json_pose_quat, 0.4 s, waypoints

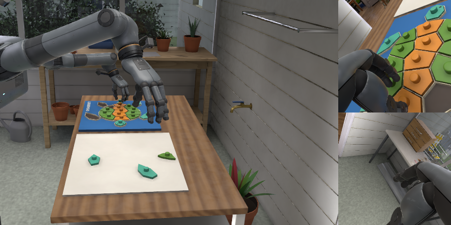R 739 -430 1230, 0 0 -100, 69 -72 0, 96, tips 17 -13 122, 29 106 123, 6 107 125, -18 107 121. L 405 696 870, 2 -1 -100, -87 49 -2, 39, tips 17 -18 124, 26 -74 125, 6 -74 125, -13 -41 63. Base. Camera 870 -1325 1560, -8 93 -35, 99 10 4
{"right": {"position": [0.739, -0.430, 1.230], "rotation": [0.000, 0.927, 0.375, -0.002], "gripper": 0.096, "thumb": [0.017, -0.013, 0.122], "index": [0.029, 0.106, 0.123], "middle": [0.006, 0.107, 0.125], "ring": [-0.018, 0.107, 0.121]}, "left": {"position": [0.405, 0.696, 0.870], "rotation": [0.006, -0.504, 0.864, -0.009], "gripper": 0.039, "thumb": [0.017, -0.018, 0.124], "index": [0.026, -0.074, 0.125], "middle": [0.006, -0.074, 0.125], "ring": [-0.013, -0.041, 0.063]}, "base": [0.000, 0.000, 0.000]}

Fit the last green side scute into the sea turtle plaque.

{"right": {"position": [0.739, -0.431, 1.230], "index": [0.029, 0.106, 0.124]}, "left": {"position": [0.480, 0.569, 0.885], "rotation": [0.007, -0.619, 0.785, -0.003], "thumb": [0.016, -0.020, 0.124], "ring": [-0.013, -0.040, 0.066]}}
